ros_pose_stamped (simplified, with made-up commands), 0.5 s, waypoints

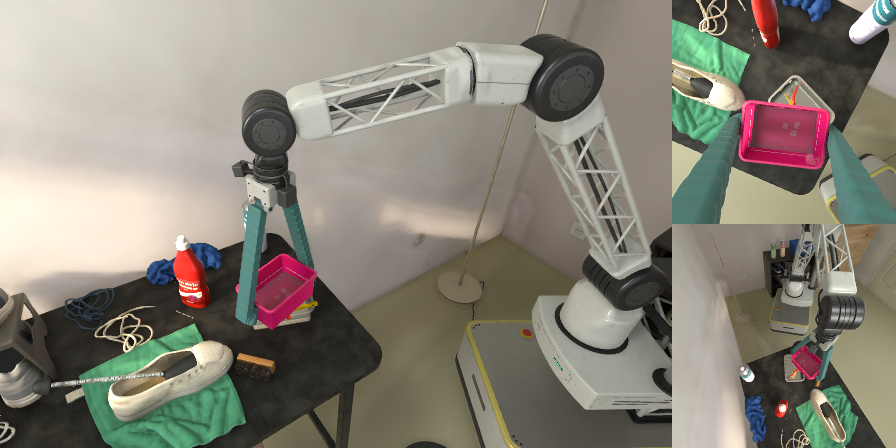R 1005 140 143, 1 0 -100, -64 -77 0, 162. Camera 917 806 838, -5 -80 -60, -100 3 3
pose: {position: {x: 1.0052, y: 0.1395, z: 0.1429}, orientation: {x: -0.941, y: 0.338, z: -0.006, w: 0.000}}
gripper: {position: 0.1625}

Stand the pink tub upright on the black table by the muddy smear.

pose: {position: {x: 0.9092, y: 0.1699, z: 0.1329}, orientation: {x: -0.923, y: 0.386, z: -0.001, w: -0.001}}
gripper: {position: 0.1590}
